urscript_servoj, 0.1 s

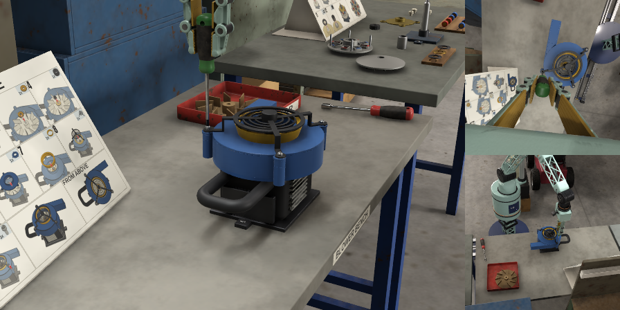R joints 4 32 90 0 58 113, 829 -49 311, 0 0 -100, -89 45 0, 30. Torso joints 104. Base. Camera 817 1106 603, -3 -92 -40, -100 3 0
servoj([0.0626, 0.5522, 1.5789, 0.0043, 1.0123, 1.9688])
rq_move(211)
set_torso([0.104])
set_base([0.000, 0.000, 0.0000])

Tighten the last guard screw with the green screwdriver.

servoj([0.0591, 0.5538, 1.5806, -0.0051, 1.0088, 2.3523])
rq_move(255)
